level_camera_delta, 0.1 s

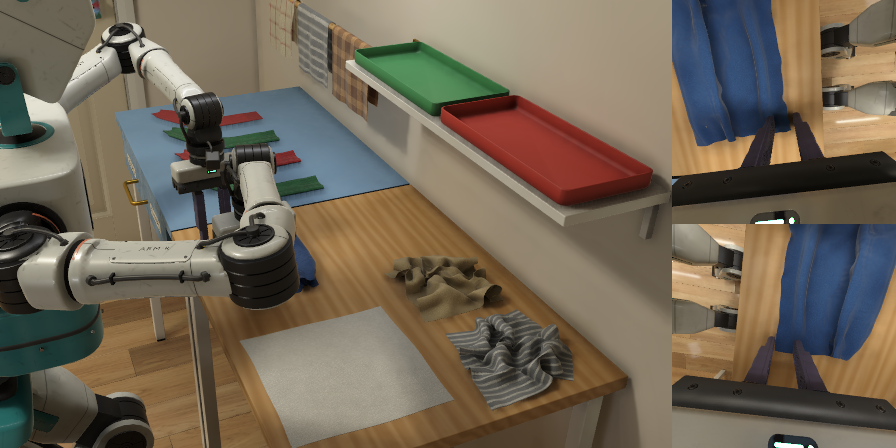R -135 758 1077, -4 100 8, 91 0 42, 32. L -229 759 1254, 3 100 -8, -90 -1 -44, 32. Base. Camera 1554, 0 50 87, 100 0 0

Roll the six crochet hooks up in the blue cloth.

R500503500500500500501 L500502500 B500500500
